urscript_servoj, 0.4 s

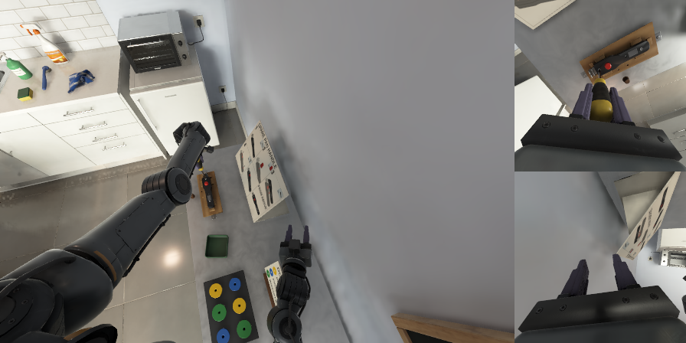R joints -15 6 -44 109 35 -27 -27, 437 -13 298, 87 19 -45, -34 89 -29, 46. L joints 49 12 40 27 57 -63 8, 535 523 192, -2 -1 -100, -99 -12 2, 30. Torso joints 746. Base. Camera 218 32 1012, 44 24 -87, 48 -88 0
servoj([-0.2642, 0.1082, -0.7623, 1.9059, 0.6121, -0.4730, -0.4708]) # right
rq_move(131) # right
servoj([0.8473, 0.2093, 0.6911, 0.4774, 0.9869, -1.1042, 0.1453]) # left
rq_move(174) # left
set_torso([0.746])
set_base([0.000, 0.000, 0.0000])

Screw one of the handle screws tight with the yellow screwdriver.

servoj([-0.2648, 0.1088, -0.7624, 1.9068, 0.6122, -0.4729, -0.4709]) # right
servoj([0.6780, 0.2017, 0.4770, 0.6874, 0.7577, -1.3155, -0.5005]) # left
rq_move(254) # left
set_base([0.000, 0.000, -0.0005])
